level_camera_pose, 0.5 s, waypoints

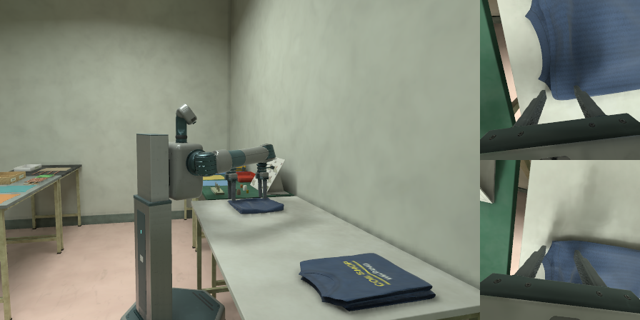R 161 484 2206, 3 100 -8, 31 -9 -95, 72. L -50 484 2136, 3 100 -8, 32 -9 -95, 72. Base. Camera 520, 0 11 99, 100 -1 0
R540621801503600492531491405072 L487621784503600492532491405072 B500500500

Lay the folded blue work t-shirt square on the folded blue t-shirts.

R540625801503600491531491405072 L488625784503600491531491406072
